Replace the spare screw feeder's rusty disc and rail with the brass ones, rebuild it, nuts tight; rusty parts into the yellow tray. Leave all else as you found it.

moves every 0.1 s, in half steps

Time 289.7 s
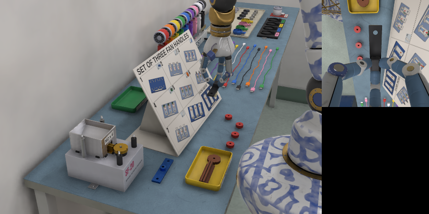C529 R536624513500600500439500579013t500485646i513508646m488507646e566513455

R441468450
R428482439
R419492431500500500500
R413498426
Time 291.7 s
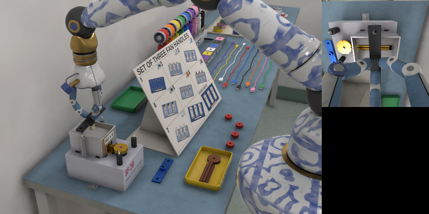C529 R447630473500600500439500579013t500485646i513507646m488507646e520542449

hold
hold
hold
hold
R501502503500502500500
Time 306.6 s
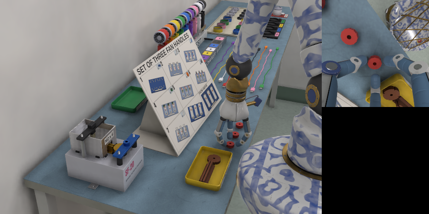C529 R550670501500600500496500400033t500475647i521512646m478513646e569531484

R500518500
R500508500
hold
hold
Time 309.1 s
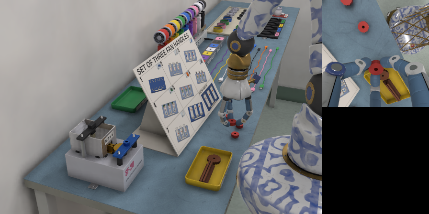C529 R550652501500600501513501401020t500484646i516509646m483510646e582519470

R477420492497476501500
R463434489498478499500
R451444485498478499500
R439458478499478502500
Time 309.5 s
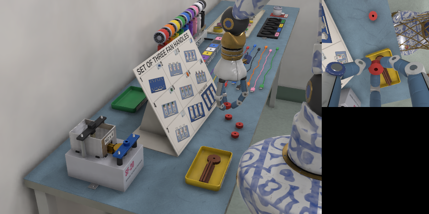C529 R542635498500600500532500405020t500484646i516509646m483510646e584513460

R427470475499476502500
R412484469500474500500
R399492464500472500500i487495494m514493493
R394498461499470502500
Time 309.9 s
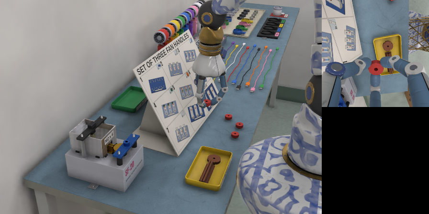C529 R525630492500600501549500413020t500484646i516509646m483510646e578514461

R391500462499468502500
R391500462500468500500
R391500462500470500500
R392502460499470502500
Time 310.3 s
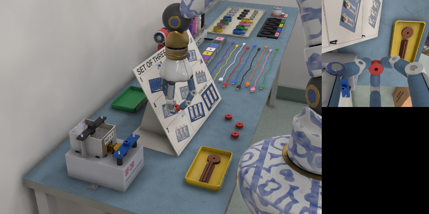C529 R502630483501600500567500426021t500484646i516509646m483510646e566520468

R394502461499468502500
R392500460499468502500
R392500460501468503500
R392500460502470501500
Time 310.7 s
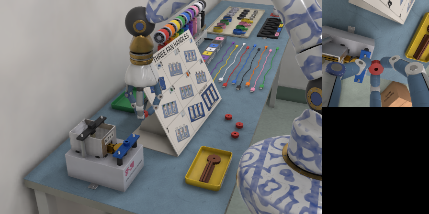C529 R480630475500600500583499444021t500484646i516509646m483510646e551529473

R394500461502470501500
R393502463501468503500t500509496m515494493
R393502463499468502500
R397504463499470502500
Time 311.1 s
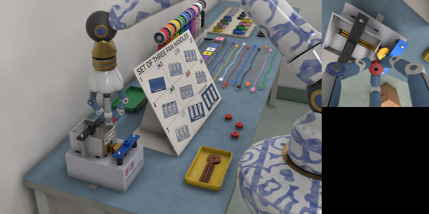C529 R458630467501600500593499464021t500484646i516509646m483510646e534541471

R407506466501474503500
R431510476501480503500
R456512485502486501500
R479510493
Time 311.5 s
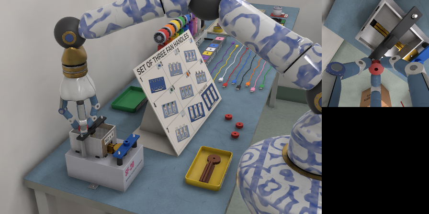C529 R442632461501600500598499478021t500484646i516509646m483511646e521552466

hold
R501498503501500503500
R501498503
hold
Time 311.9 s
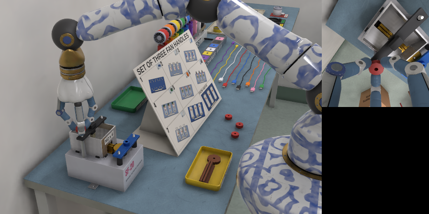C529 R442633461500600500598500479021t500484646i516509646m483511646e521553466

hold
R503500499
R503502499
R502504501
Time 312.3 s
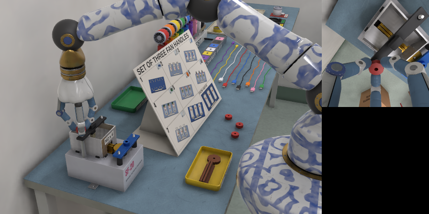C529 R442633461500600500598500479021t500484646i516509646m483511646e521553466

R502504501
R502508501t500508496i486495493
R500512500
R500510500
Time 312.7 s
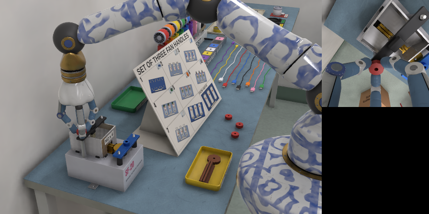C529 R442635461500600500598500479021t500484646i516509646m483511646e521553466

hold
hold
R500500500500548500500t500510495i483493491m517491490
R500500500500594500500t500511495i482493491m518490490
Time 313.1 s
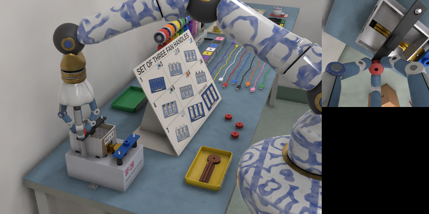C529 R442635461500600500591500458020t500484645i516509646m484511646e521553465

R500500500500616500500
R500500500500618500500
R499500497499618502500i481494491
R499500497502618501500
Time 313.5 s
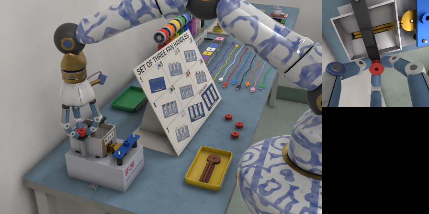C529 R442636461500600500529500404020t500484646i517508646m484511646e520550461

R499500497500618500500e496492482
R496500498500618500500
R498500499499618502500i480496490m516490491
R496500498502620501500
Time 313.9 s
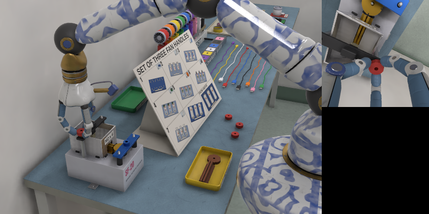C529 R443636461500600500448500415020t500484646i517508646m484510646e519548457

R496500498502620501500
R496500498500618500500
R496500498499618502500
R496500500501618503500
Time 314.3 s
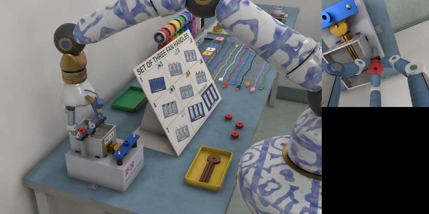C529 R443636461500600500401500484020t500483646i516509646m484510645e518546452

R497500501502618501500
R497500501502618501500
R497500501502618501500
R497500501501618503500
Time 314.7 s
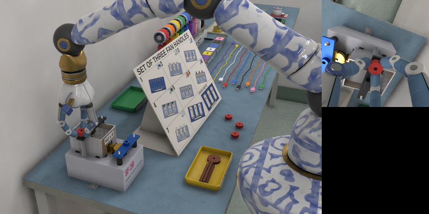C529 R442636460500600500422500563020t500483646i516509646m484509646e517545446

R499500502501618503500
R499500502500618500500
R499500502500620500500
R499500502502620501500e494500481
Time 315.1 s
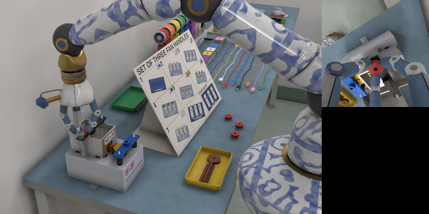C529 R442636460500600499486501599020t500483646i515509645m483509646e515545441

R501500503502618501500
R501500503502618501500
R502500501502618501500
R502500501502618501500t500512494i482494491
